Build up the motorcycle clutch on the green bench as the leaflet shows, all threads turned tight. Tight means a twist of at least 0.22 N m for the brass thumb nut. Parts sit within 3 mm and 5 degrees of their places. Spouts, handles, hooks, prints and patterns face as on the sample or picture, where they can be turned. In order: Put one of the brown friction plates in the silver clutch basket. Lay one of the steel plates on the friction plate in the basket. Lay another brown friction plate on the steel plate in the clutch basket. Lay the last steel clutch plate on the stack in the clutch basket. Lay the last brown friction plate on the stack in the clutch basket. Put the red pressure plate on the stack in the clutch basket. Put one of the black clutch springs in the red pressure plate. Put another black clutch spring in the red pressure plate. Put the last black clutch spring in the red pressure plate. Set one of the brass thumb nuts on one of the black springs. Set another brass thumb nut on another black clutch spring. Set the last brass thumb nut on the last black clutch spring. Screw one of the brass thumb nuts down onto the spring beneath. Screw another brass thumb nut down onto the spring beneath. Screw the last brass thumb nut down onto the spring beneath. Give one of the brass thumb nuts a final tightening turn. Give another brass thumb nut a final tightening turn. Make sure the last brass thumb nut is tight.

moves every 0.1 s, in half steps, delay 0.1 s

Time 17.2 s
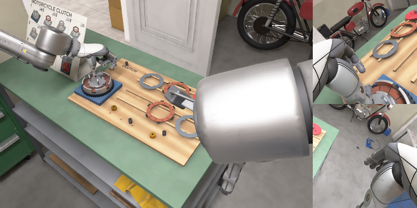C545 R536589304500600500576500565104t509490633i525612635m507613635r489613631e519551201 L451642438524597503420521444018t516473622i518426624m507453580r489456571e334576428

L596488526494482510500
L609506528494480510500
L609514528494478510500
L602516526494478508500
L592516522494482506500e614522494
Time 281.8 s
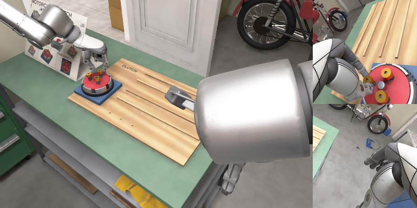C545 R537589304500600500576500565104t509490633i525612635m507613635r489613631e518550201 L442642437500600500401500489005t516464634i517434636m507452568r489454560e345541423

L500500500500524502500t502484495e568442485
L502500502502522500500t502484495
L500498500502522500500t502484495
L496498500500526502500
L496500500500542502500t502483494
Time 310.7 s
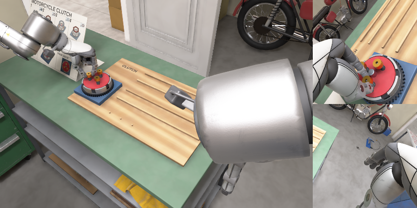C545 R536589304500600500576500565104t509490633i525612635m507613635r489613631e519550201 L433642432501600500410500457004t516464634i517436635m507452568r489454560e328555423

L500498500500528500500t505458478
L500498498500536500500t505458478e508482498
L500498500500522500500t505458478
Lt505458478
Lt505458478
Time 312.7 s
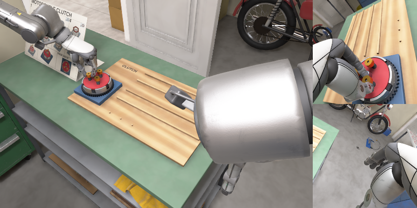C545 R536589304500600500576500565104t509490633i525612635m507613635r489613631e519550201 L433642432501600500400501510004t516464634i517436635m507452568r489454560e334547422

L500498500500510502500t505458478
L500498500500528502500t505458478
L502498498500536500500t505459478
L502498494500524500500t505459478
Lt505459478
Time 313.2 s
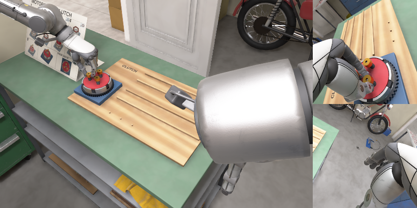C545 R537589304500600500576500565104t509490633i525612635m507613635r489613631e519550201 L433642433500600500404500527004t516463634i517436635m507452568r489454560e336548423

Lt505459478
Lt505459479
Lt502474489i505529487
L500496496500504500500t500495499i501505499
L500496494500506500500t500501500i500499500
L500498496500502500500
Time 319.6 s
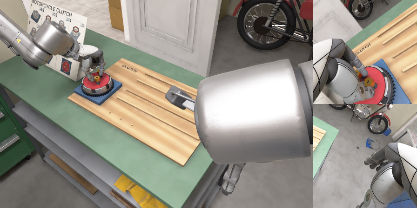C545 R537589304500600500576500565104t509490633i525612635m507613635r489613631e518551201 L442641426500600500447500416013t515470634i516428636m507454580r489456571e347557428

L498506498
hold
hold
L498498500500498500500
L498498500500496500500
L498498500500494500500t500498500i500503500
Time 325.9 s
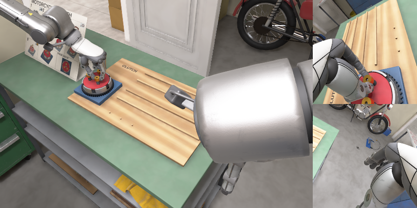C545 R536589304500600500576500565104t509490633i525612635m507613635r489613631e518550201 L442642427500600500402500519004t516464634i517436635m507451568r489454560e344544424

hold
L498498496500498500500
L498498498500496500500t500499499i500500499e498510502
L498498498500494500500t500500499i500499499e494512502
L498500500500480500500t500504500i500495500m500500502r500501502e484524504
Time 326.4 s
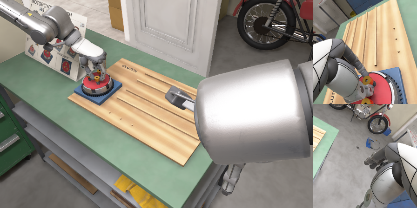C545 R537589304500600500576500565104t509490633i525612635m507613635r489613631e518551201 L442642426500600500401500517009t516467634i517433635m507451568r489454560e343546424

L500500498500462500500i499494500m500502504r500501506e472544507
L498500496500452500500i499497500m499501508e468556507
L496498498500454498500t500498500i500502500m499501511r500502509
L498498500500472498500t501495500
L500498500500488498500i501504500
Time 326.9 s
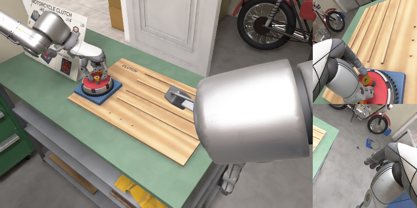C545 R536589304500600500576500565104t509490633i525612635m507613635r489613631e518551201 L442642426500600500402500483011t515468634i516430635m507453579r489456570e336556425

L500498500500498500500i500504500m500500501
L498498498500504500500t500502500i500504500
L500498498500506500500i500504500
L498500500500510500500i501504500
L498500500500518500500t501489498i502510497m500500499r500500499
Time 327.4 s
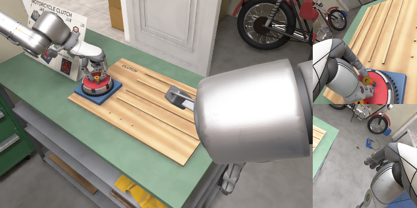C545 R537589304500600500576500565104t509490633i525612635m507613635r489613631e518551201 L442642426499600500401499486009t515469634i517434636m507453580r489457571e336555425

L498498498500522500500t503472490i505526488m500500497r500500497
L498498498500514500500t505459481i507538478m500500496
Lt505459479i509539476r500500497
Lt505458478i508540476m500500497r500500497
Lt505459478i509540476m500500497r500500497
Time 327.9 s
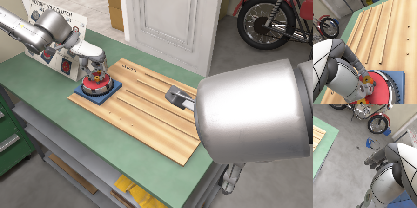C545 R536589304500600500576500565104t509490633i525612635m507613635r489613631e518551201 L442642427500600500400500496004t516464633i517436635m507453576r489456567e337553425

L498498498500506500500t505459479m500500497r500500497
L498498498500526500500t505460479m500500497r500499497
L500498498500536500500t505460479m500500497r500499497
L502498496500524500500t505461479m500500497r500499497
Lt505461480m500500497
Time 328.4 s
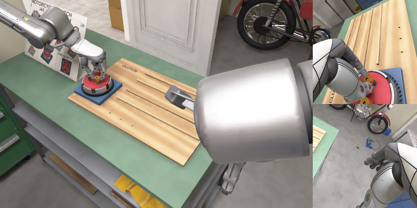C545 R537589304500600500576500565104t509490633i525612635m507613635r489613631e518551201 L442642427500600500401500513003t516463633i517436635m507453572r489455562e340550425

Lt505460480m500500497r500499498
Lt504461480m500499497
Lt502473489i505529487m500500499
Lt500493498i501507498m500500501r500500501
Lt500500499i500499500r500501501
Lt500500499
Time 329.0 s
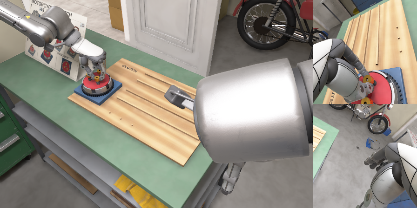C545 R536589304500600500576500565104t509490633i525612635m507613635r489613631e518551201 L442642427500600500401500514005t516465634i517435635m507452569r489455561e340549425

Li500499500m500500501
Lt500499500
L498498498t500502500i500497500
Lt499503501i499494500m500501503r500501504
Lt499504501i499495500m500502504r500501506
Lt500502501i500498500m500503505r500501506
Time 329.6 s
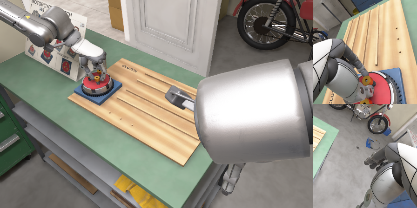C545 R537589304500600500576500565104t509490633i525612635m507613635r489613631e518551201 L442642426500600500401500514012t515469634i516430635m507453572r489456564e340550425

L498494498500498500500m500502504r500500505
L498482498500492500500m500500502r500500504
L500470500500480500500m500500502
L500468508502464500500m500499502
L500472516502450500500
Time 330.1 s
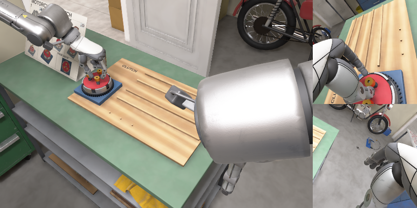C545 R537589304500600500576500565104t509490633i525612635m507613635r489613631e518551201 L442638427499600500400499503013t515470634i517428635m507455577r489457571e337549424

L500484526500442498500m500499502
L499496532500440498500
L499502534500442498500m500499502
L501506530500442498500e522512510
L502516520500442500500
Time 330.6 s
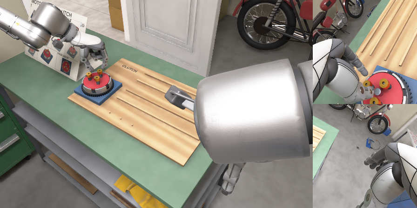C545 R537589304500600500576500565104t509490633i525612635m507613635r489613631e519550201 L442636435500600500412500452013t515470634i517429635m507454579r489457571e337554425

L500526510502448500500m499499501
L498528502502466500500
L498524498500484500500
hold
L498502498i499500500
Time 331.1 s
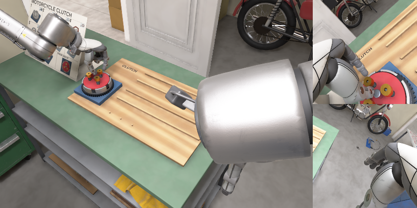C545 R537589304500600500576500565104t509490633i525612635m507613635r489613631e518550201 L442642437500600500432500426014t515470634i517429635m506453580r489457571e342558428

hold
hold
L498500500500506500500t500498500i500501500
L498500502502510500500
Lt501495500i500505500
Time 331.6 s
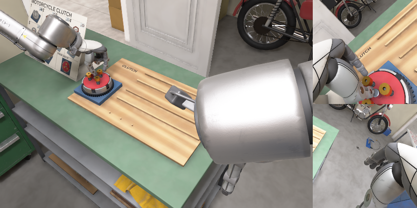C545 R537589304500600500576500565104t509490633i525612635m507613635r489613631e518550201 L442642437500600500429500429013t515469634i516429635m506453580r489457571e341558427

L498500500500498500500t501495500
L498500500500498500500t501495500i500505500
L500500498500504500500t501497500i501505500
L500500498500506500500t500500499i500505500
L498500500500508500500t500497499i500501499
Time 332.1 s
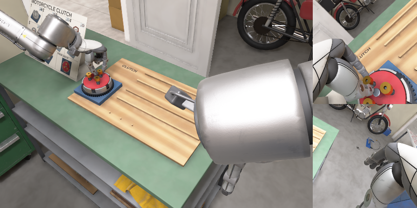C545 R537589304500600500576500565104t509490633i525612635m507613635r489613631e519550201 L442642437499600500428500431007t516467635i517434636m506453580r489457571e341558427

L498500500500516500500t502481494i503516494m500500498r500500499
L498500498500522500500t504464486i506531485m500500496r500500497
L498498498500516498500t506454476i508541476
L500498500t506456477i508541476m500500497r500500497
Lt506457477m500500497r500500497
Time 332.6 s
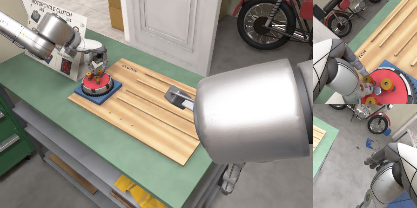C545 R536589304500600500576500565104t509490633i525612635m507613635r489613631e518550201 L442642437500600500420500440004t516464634i517436635m506453577r489457568e339558427

Lt506457477m500500497r500500497
L502498498500504500500t506457477m500500497r500500497
L502498498500520500500t506457477m500500497r500499497
L502498498500534500500t506458477m500500497r500499497
L502498498500528500500t506458477m500500497r500499497
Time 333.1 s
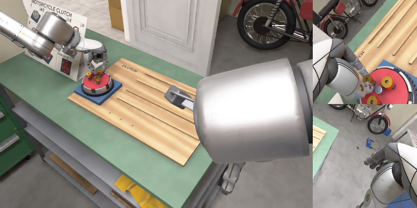C545 R536589304500600500576500565104t509490633i525612635m507613635r489613631e519550201 L442642437500600500413500451003t516463634i517435635m507452572r489456563e337557426

Lt505458478m500500497r500499498
Lt505459478i509542475m500500497
Lt505459478m500499497r500498499
Lt504467485i507533483m500499499r500499499
Lt501488496i502512496m500500501r500501500
Lt500501500i500499500r500501501
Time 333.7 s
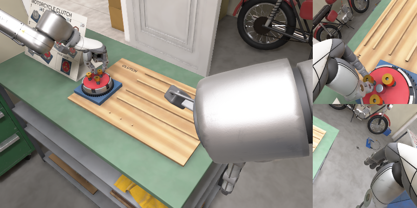C545 R536589304500600500576500565104t509490633i525612635m507613635r489613631e519550201 L442642437500600500411500455004t516463634i517435635m507451568r489454560e337557426

hold
Li500499500
Lt500499500i500499500
Lt500501499i500497500
Lt499505499i499494500m500500502r500501503
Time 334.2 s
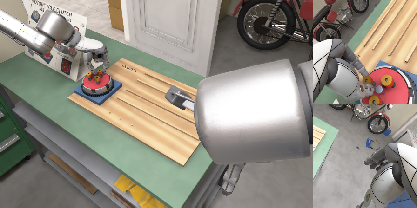C545 R537589304500600500576500565104t509490633i525612635m507613635r489613631e518550201 L442642437500600500410500456009t516467634i517433635m507452570r489455561e337557426

Lm500499504r500501506
Li500498500m500499505r500502507
L498496498t500500501m500501507r500501506
L498484498i500501500m500502505
L498468498m500501504r500500502
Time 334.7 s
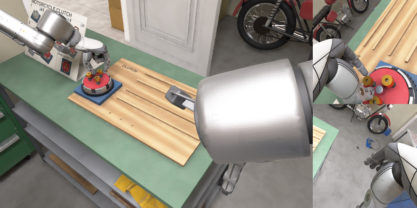C545 R537589304500600500576500565104t509490633i525612635m507613635r489613631e518550201 L442641437500600500410500456015t515471634i517428635m507453577r489457570e337556426

L496450496500498500500m500500502e496468490
L494438494500496500500m500500502r500500501e490466488
L484432486500492500500e480474486
L474434478500490500500e470474481
L471442473500490500500e468480481
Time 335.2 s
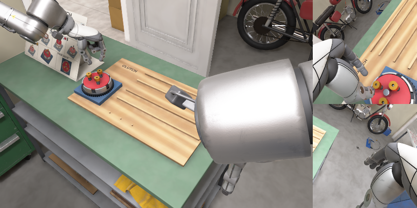C545 R537589304500600500576500565104t509490633i525612635m507613635r489613631e518550201 L439626434500600501413501451014t515471634i516428635m507453580r489457571e331549422

L469452471500492502500
L471462473500492502500
L474470478500494500500
L478478482498496500500
L482482484498496500500
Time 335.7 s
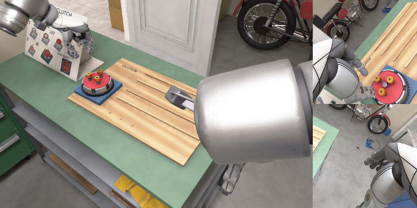C545 R537589304500600500576500565104t509490633i525612635m507613635r489613631e519551201 L432616428500600500416500445014t515471634i516428635m507453580r489457571e323546417

L490488492
L496496496
hold
hold
hold
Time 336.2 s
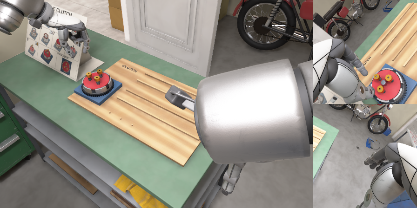C545 R537589304500600500576500565104t509490633i525612635m507613635r489613631e519551201 L431615427500600500417500444014t515470634i516428635m507453580r489457571e322546417

hold
hold
hold
hold
hold
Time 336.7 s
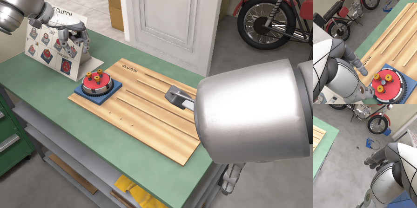C545 R537589304500600500576500565104t509490633i525612635m507613635r489613631e519551201 L431615427500600500417500444014t515470634i516428635m507453580r489457571e322546417

done
